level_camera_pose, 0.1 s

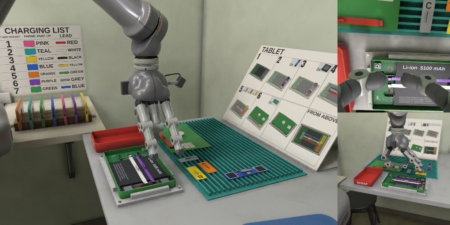R -52 287 678, 1 100 -1, 37 -1 -93, 19, tips 0 -23 158, 30 124 157, 0 20 161, -30 124 157. Camera 1152, 0 31 95, 100 0 0
R487572419501600499537499407019t500500500i500500500m500500500r500500500

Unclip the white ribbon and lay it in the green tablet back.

R484572408500600499538498407020r500500499
